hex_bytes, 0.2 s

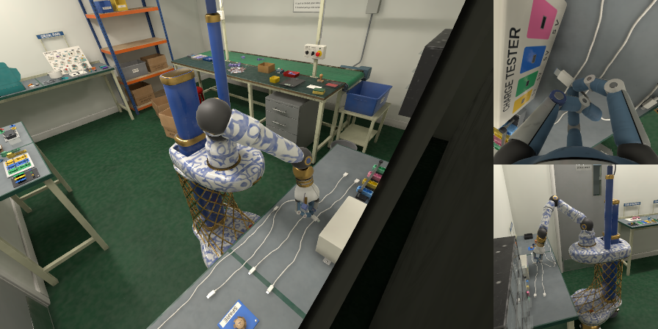R 197 706 543, 19 96 -19, -68 27 68, 12, tips 0 29 102, 7 -1 135, -7 -1 135. Base. Camera 759, -4 63 78, 100 7 0

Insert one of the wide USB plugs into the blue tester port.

80879883F7EE7D97CAE57800800800800800800800800800800800800
